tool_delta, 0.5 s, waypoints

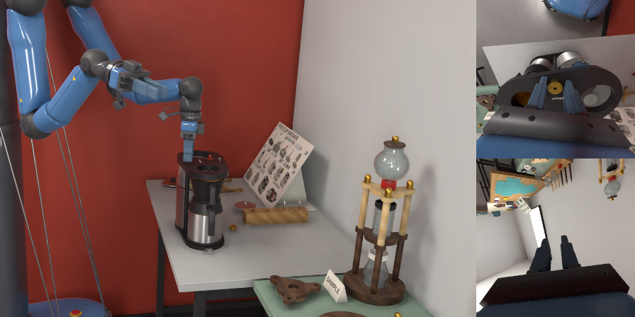R -182 235 1364, 82 21 -53, 54 0 84, 23. L -129 505 1747, 0 100 0, 0 0 100, 34. Base. Camera 781, 2 28 96, 100 -7 0

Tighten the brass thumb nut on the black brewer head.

R500500501500500500500 L499499500500500500486 B500500500
